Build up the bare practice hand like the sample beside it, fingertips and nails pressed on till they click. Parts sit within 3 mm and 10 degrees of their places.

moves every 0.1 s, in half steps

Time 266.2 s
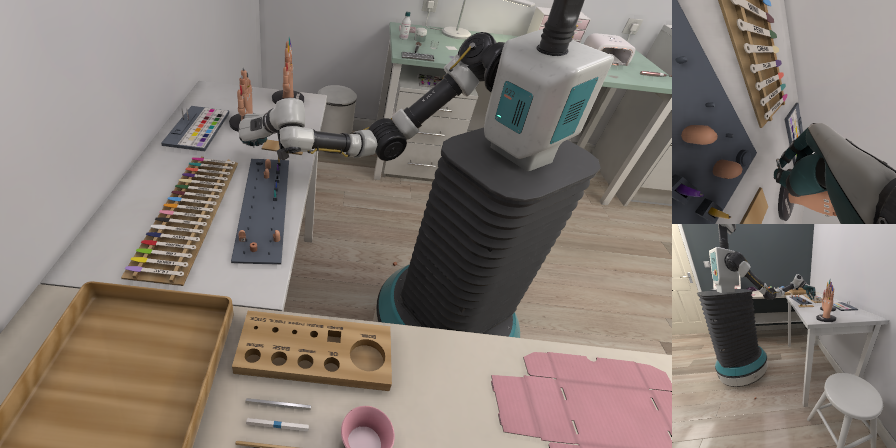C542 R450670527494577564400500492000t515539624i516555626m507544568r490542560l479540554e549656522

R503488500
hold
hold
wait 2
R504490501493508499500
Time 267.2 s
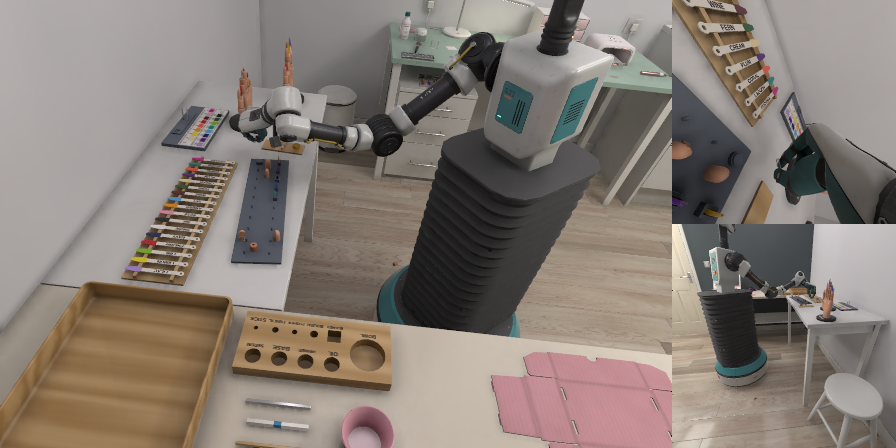C542 R452667529505586551401499511000t515539624i516555626m507544568r490542560l479540554e545653523

R516486525458550508500
R516488525459552514500
R516490522461552518500
R517494524461552521500
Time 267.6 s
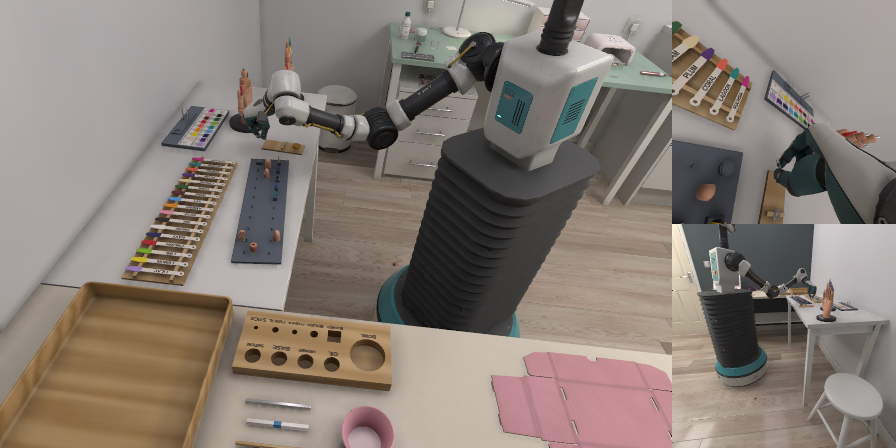C542 R455666533509597520411499546000t515539624i516555626m507544568r490542560l479540554e544652530

R517494524463552525500
R517496524466550527500
R517496521468550531500
R518498519471552533500
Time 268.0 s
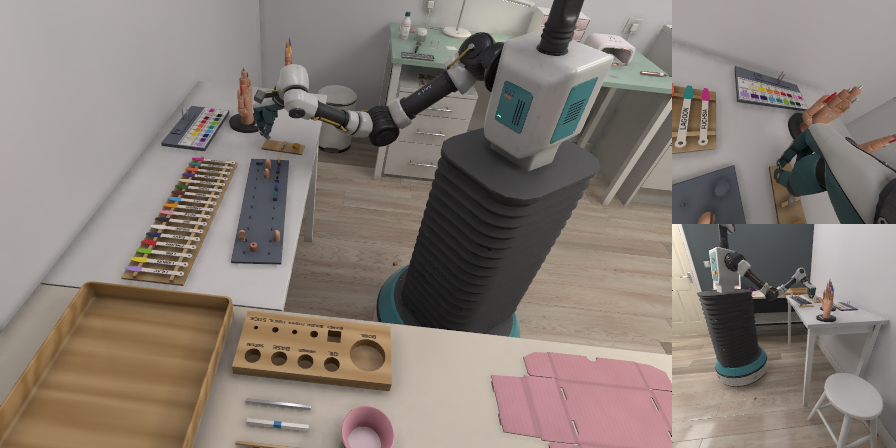C542 R457666536493600495433499574000t515539624i516555626m507544568r490542560l479540554e547655539

R521498519475552536500
R521500519478552538500
R519500518482552539500
R519502518485552542500
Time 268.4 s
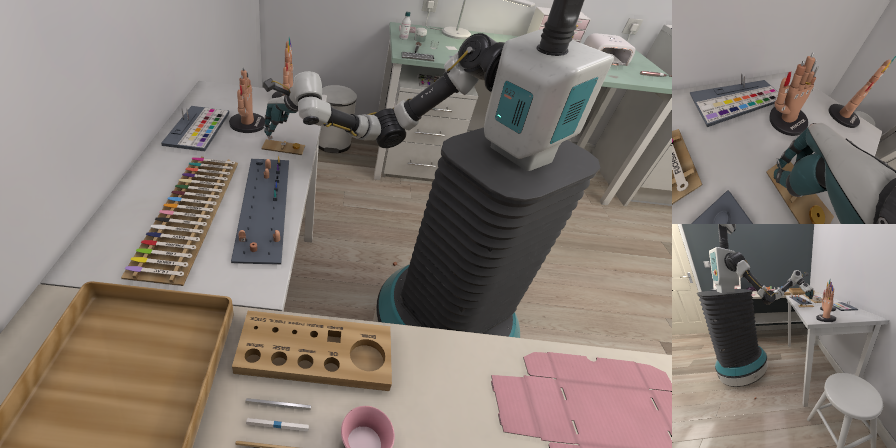C542 R460666540463592487465499594000t515539624i516555626m507544568r490542560l479540554e554661545

R519504518488550541500
R518506516494546541500
R516508515496544538500
R510512513499536530500
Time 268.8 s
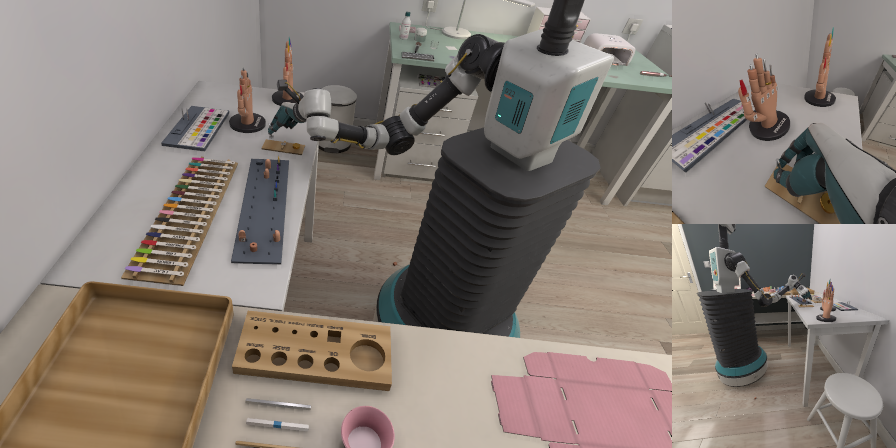C542 R462668544436577499498499600000t515539624i516555626m507544568r490542560l479540554e561666544

R506514512500526523500
R502518507500514513500
R502522504
R502514501
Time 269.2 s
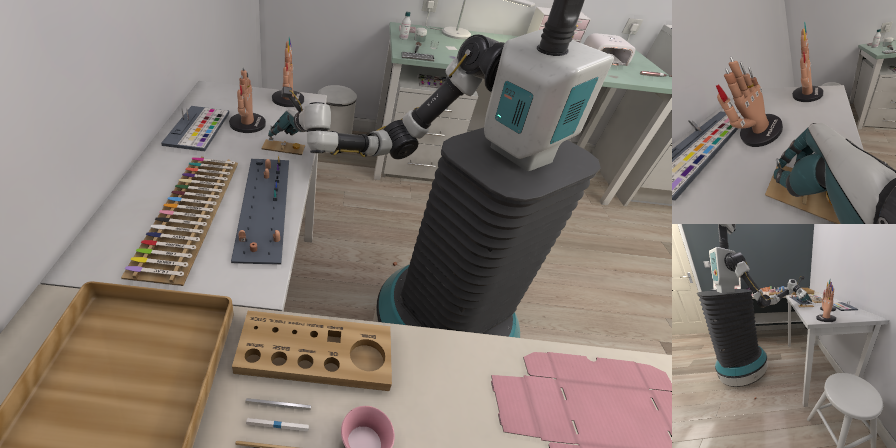C542 R462671546429570508510500599000t515539624i516555626m507544568r490542560l479540554e564668542

R503508500
R501498498
hold
hold
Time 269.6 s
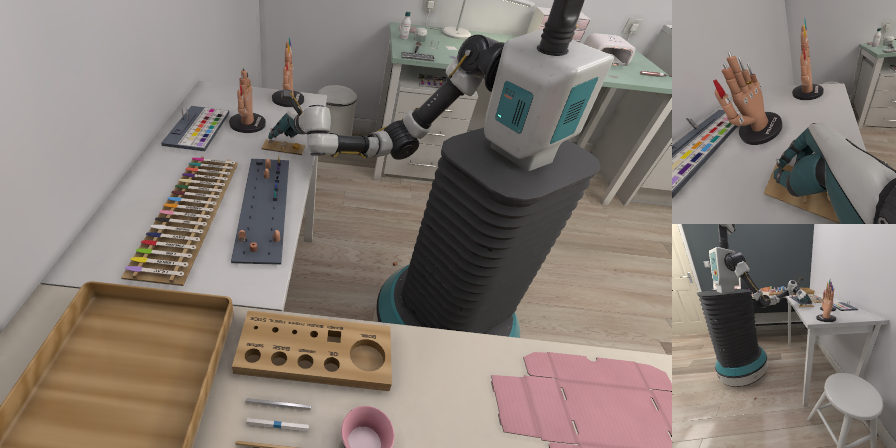C542 R462673546429570507510500599000t515539624i516555626m507544568r490542560l479540554e564668542

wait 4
R503498500
R503500500
R503504500
hold
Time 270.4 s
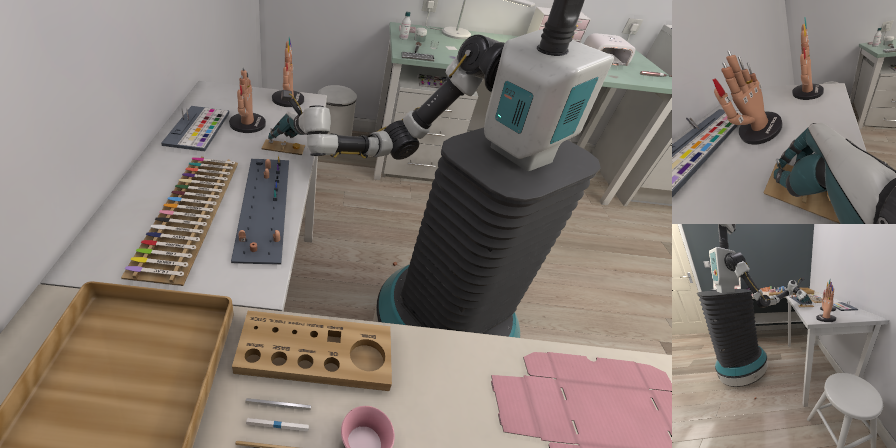C542 R462674546429570507510500599000t515539624i516555626m507544568r490542560l479540554e564668542

R503502500
R503500500
R503502500
hold
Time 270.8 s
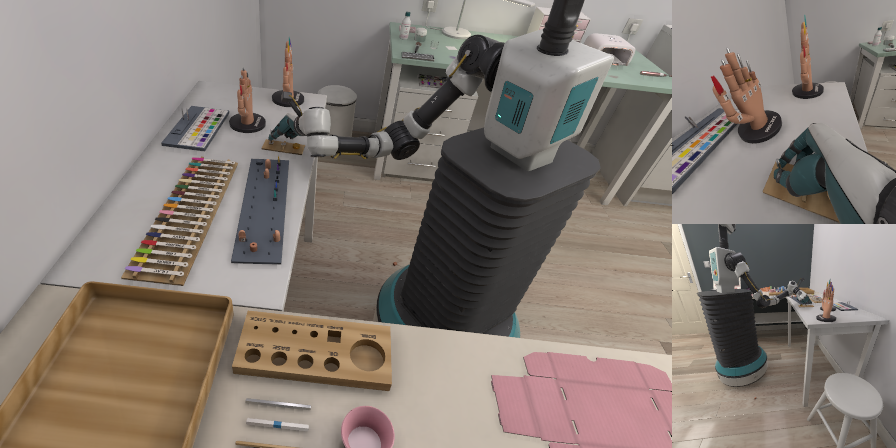C542 R462674546429570507510500599000t515539624i516555626m507544568r490542560l479540554e565668542

R501500498
hold
hold
R503498500
hold
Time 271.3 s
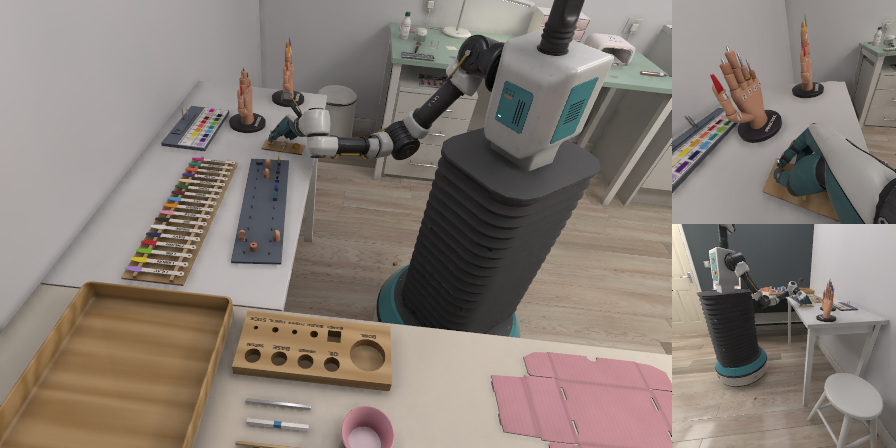C542 R462675546429570507510500599000t515540624i516555626m507544568r490542560l479540554e565668542

hold
R503496500
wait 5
Rt500503499i500496499
Rt500501500i500499500
Rt500499500i500501500
Rt500498500i500502500
hold
hold
Rt500497500i499504500m500500501r500500501l500500501
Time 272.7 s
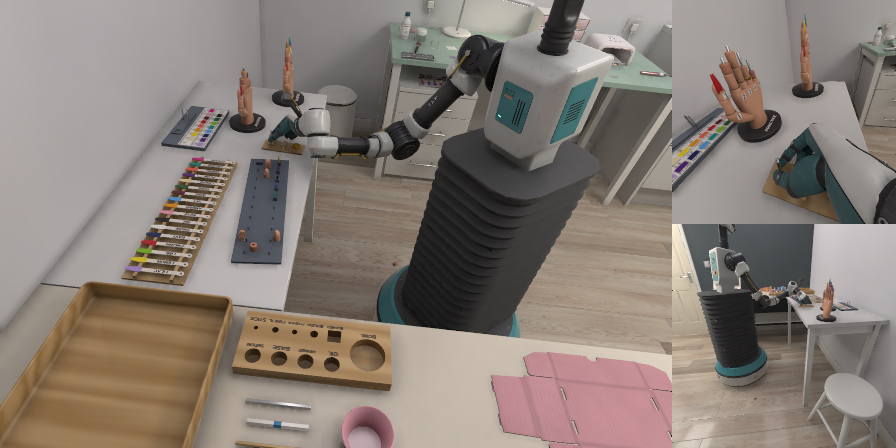C542 R462675546429570507510500599000t515537624i516557626m507544568r490542560l479540554e565668542

Rt500496500m500499503r500499503l500499502
Ri500503500m500500505r500498503l501499503
Rm500500505r500498503l501499503
Rt500496500i500503499m500500502r500499503l500500502
